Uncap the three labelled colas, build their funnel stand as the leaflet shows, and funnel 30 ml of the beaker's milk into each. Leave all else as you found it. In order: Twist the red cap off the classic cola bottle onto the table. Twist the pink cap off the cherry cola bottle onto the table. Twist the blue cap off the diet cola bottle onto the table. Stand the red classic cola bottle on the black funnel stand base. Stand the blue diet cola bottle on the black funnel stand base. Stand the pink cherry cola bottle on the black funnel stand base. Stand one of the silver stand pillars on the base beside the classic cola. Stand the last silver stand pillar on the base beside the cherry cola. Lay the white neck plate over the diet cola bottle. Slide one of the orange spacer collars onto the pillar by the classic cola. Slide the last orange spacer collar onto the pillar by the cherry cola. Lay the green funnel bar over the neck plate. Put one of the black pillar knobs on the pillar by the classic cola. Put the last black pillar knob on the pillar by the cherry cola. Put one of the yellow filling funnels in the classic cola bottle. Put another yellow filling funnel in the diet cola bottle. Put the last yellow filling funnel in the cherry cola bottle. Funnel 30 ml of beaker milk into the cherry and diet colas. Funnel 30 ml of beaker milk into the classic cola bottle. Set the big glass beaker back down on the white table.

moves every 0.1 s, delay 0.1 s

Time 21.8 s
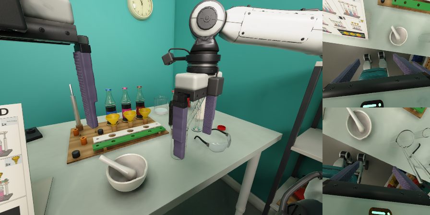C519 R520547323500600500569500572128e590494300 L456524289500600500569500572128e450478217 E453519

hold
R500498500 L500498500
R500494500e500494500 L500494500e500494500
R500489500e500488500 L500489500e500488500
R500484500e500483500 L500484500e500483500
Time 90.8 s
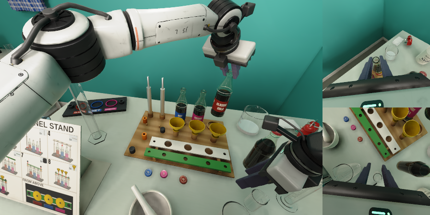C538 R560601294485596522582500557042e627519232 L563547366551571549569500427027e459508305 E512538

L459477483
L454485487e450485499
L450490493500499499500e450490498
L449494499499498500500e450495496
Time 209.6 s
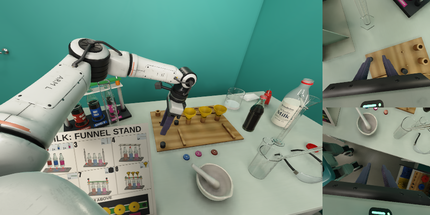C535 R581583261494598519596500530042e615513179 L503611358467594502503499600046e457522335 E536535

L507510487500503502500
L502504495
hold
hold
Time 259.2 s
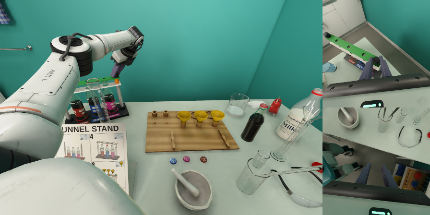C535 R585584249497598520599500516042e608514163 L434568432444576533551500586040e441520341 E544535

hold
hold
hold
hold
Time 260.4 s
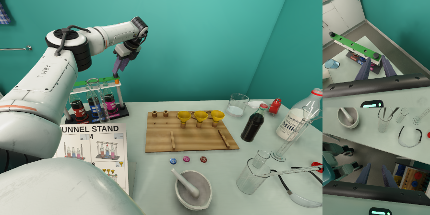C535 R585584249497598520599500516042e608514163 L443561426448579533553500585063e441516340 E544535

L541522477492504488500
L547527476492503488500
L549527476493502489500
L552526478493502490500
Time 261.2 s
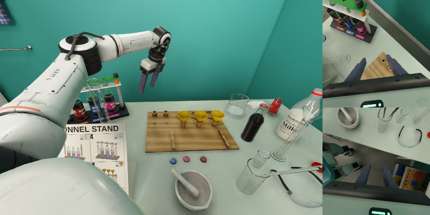C535 R585584249497598520599500516042e608514163 L486581406473594519557500582078e450521342 E544535

L552521481498499497500
L552521481499499498500
L551519481500498499500
L550519481500498500500
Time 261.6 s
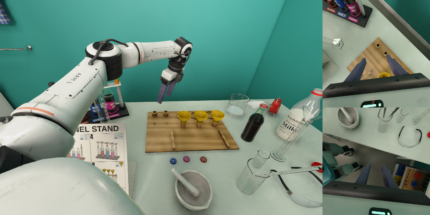C535 R585584249497598520599500516042e608514163 L509590397475595516555500584078e466525341 E544535

L549518481501498501500
L547517481502498501500
L541515483502498502500
L527511488
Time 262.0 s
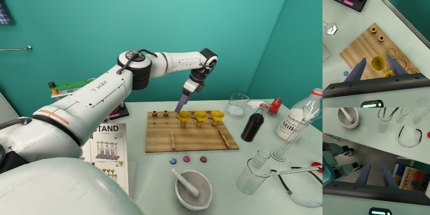C535 R585584249497598520599500516042e608514163 L529598389472594517552500585078e486530335 E544535

L514506494501500501500
L505502499
hold
L500500500
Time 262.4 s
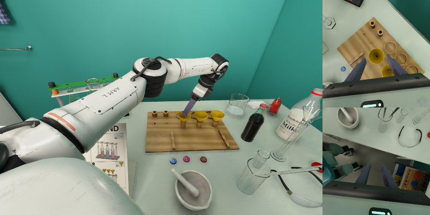C535 R585584249497598520599500516042e608514163 L533600387471594518552500586078e491532333 E544535

hold
hold
hold
hold
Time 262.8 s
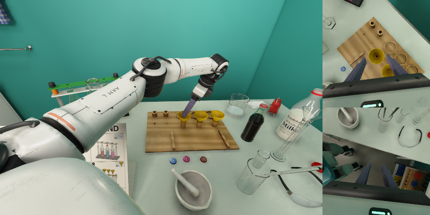C535 R585584249497598520599500516042e608514163 L533599387471594518552500585078e490532333 E544535

L499504501
L498508502
L496515504
L494520506
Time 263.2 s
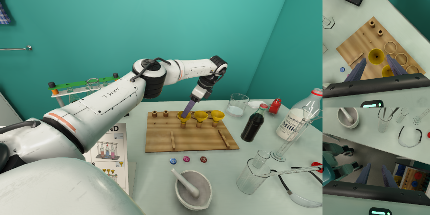C535 R585584249497598520599500516042e608514163 L532603388471594518552500586078e490534333 E544535

L493520505
L494518503
L497512502
L498507501
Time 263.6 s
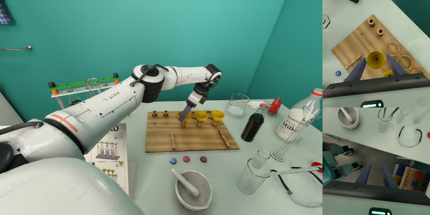C535 R585584249497598520599500516042e608514163 L529611390471594518552500586078e489537334 E544535

hold
hold
hold
L501500500500499501488
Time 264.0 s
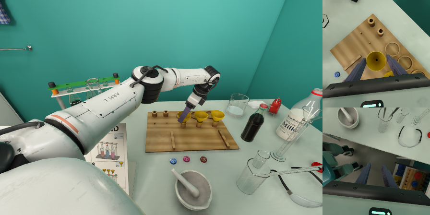C535 R585584249497598520599500516042e608514163 L529611390471594518552500585078e488538334 E544535

hold
L500500500500500500500
hold
hold
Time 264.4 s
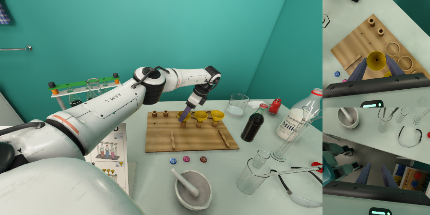C535 R585584249497598520599500516042e608514163 L529611390470594518551500586069e489538334 E544535

hold
hold
hold
L500495500
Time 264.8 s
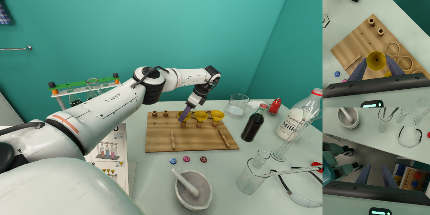C535 R585584249497598520599500516042e608514163 L529611390471594518551500586069e489538334 E544535

L500489500
L500480500
L499473501
L492471505
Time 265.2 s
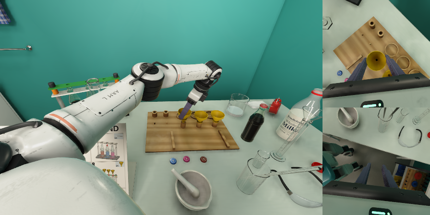C535 R585584249497598520599500516042e608514163 L529603390471594518551500586069e488534334 E544535

L482471510500499500500
L470470518500497500500
L460468523499496500500
L455467524499496500500
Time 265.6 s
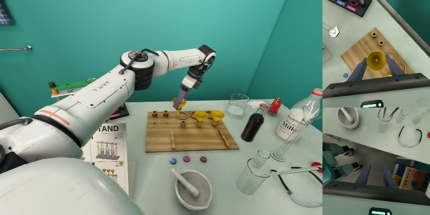C535 R585584249497598520599500516042e608514163 L517590397470594516548500588069e480527337 E544535

L454467523500497500500
L454468522501497501500
L453469520500497501500
L451469519500497501500
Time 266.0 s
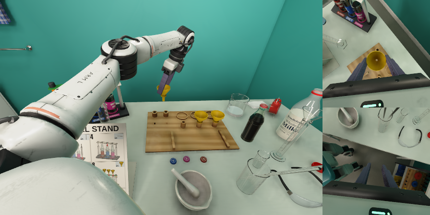C535 R585584249497598520599500516042e608514163 L496575407469594515544500590069e470521339 E544535

L449470517500497500500
L448472515500497500500
L447474512
L447476510501498501500
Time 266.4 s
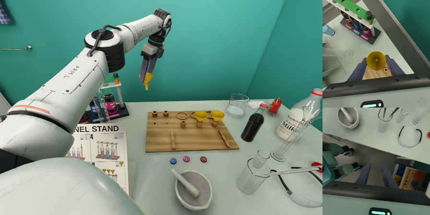C535 R585584249497598520599500516042e608514163 L473563414469594513541500591069e461516340 E544535

L444477509501498501500
L443479506500498501500
L443481504
L442484501500499500500
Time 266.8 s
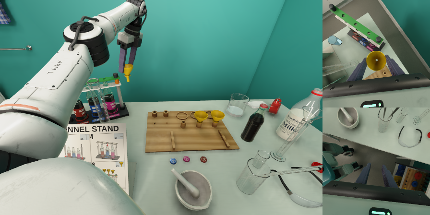C535 R585584249497598520599500516042e608514163 L448553417468594513538500592069e452512339 E544535

L441486499500498500500
L440489497
L441492496
L440494494
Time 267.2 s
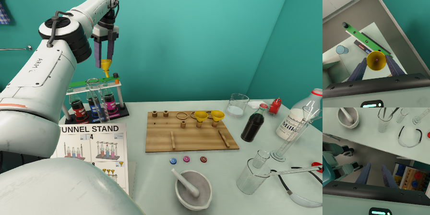C535 R585584249497598520599500516042e608514163 L422548417469594512537500593069e439511338 E544535

L440496491500499501500
L440499489
L442502488
L445505488
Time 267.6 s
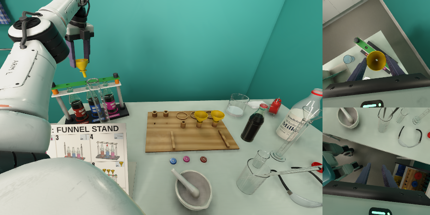C535 R585584249497598520599500516042e608514163 L395548412468594512536500593069e426511335 E544535

L451507488
L467506491
L484504495
L495502498
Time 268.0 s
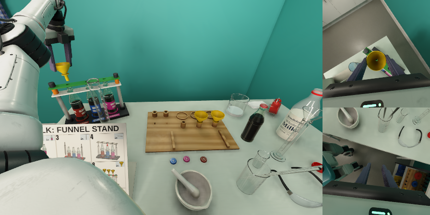C535 R585584249497598520599500516042e608514163 L380550408468594512536500593069e417514332 E544535

hold
hold
hold
hold
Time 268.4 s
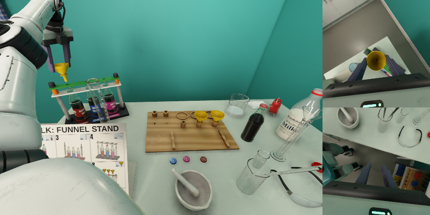C535 R585584249497598520599500516042e608514163 L380551408468594512536501593069e417514332 E544535

L500502501
L499505501
L499508500
L500509500
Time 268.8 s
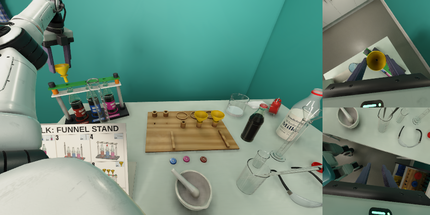C535 R585584249497598520599500516042e608514163 L379553408468594512536501593069e415516331 E544535

L500510500
L500508500
L499506500
L499504500
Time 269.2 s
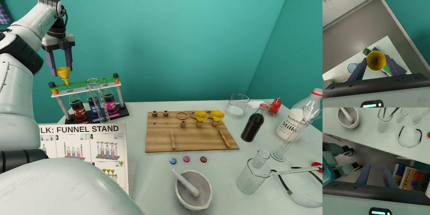C535 R585584249497598520599500516042e608514163 L379556408468594512536501593069e412518331 E544535

L500502500
hold
hold
L500504500
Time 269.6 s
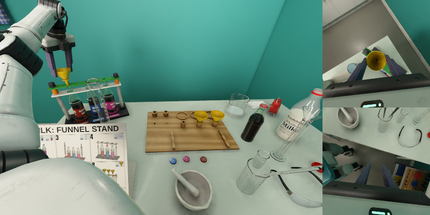C535 R585584249497598520599500516042e608514163 L379557409468594512536501593069e412519331 E544535

L500509500
L500513500
L500513500
L500510500
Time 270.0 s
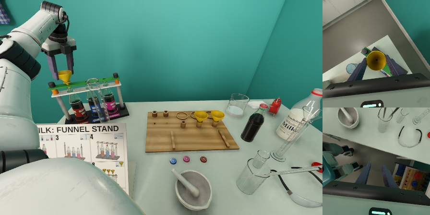C535 R585584249497598520599500516042e608514163 L379562409468594512536501593069e409522330 E544535

L500506500501500500509
hold
hold
hold
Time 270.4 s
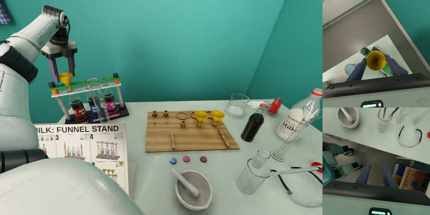C535 R585584249497598520599500516042e608514163 L379563409468594513536500593078e407524329 E544535

hold
hold
L502496499
L503491499
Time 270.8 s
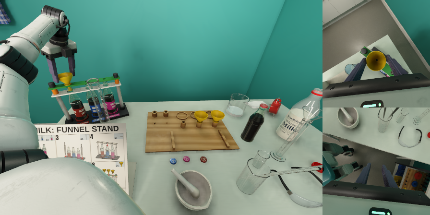C535 R585584249497598520599500516042e608514163 L380563408468594513536500593078e407524329 E544535

L506483498
L509477497
L513477497499502500500
L518483499499504500500
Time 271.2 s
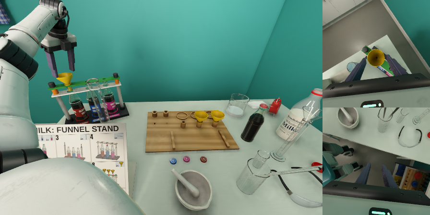C535 R585584249497598520599500516042e608514163 L383554407468594513537500593078e410519330 E544535

L532497501500510499500
L546509503499516498500
L553515503499519498500
L556517502499520499500
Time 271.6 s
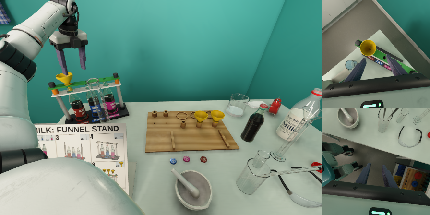C535 R585584249497598520599500516042e608514163 L402555408472594518556500583078e407523329 E544535

L557518501499521499500
L558518500499522499500
L558518499500523499500
L557518498500523499500
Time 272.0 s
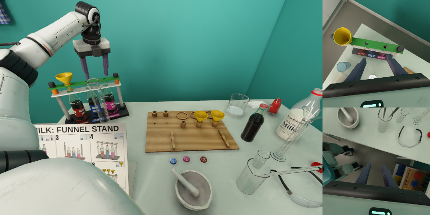C535 R585584249497598520599500516042e608514163 L427563408479594526580501560078e407526329 E544535

L557518497500523499500
L558518496500523499500e506494503
L558517495501523499500
L557516495501523499500
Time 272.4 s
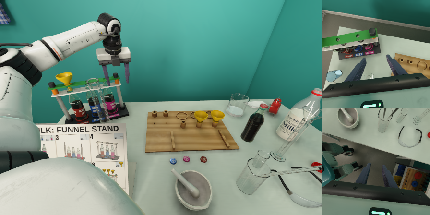C535 R585584249497598520599500516042e608514163 L452570406489594532596501529078e409525330 E544535

L557517493501523500500
L557517493502523500500
L557516492502522499500
L557516491503522499500
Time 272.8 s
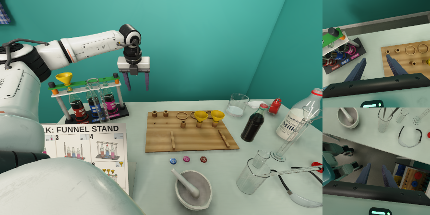C535 R585584249497598520599500516042e608514163 L477578402501593536600501495078e416523334 E544535

L557516490503522499500
L557516489503521498500e520494508
L557516489503521498500
L556516489503521498500
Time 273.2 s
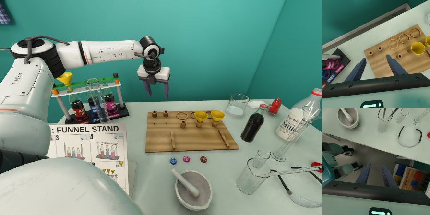C535 R585584249497598520599500516042e608514163 L502585397514591538593501463078e426521338 E544535

L556517489503520498500
L556517489503519497500
L556517489503518497500
L555516489503517497500e533502506
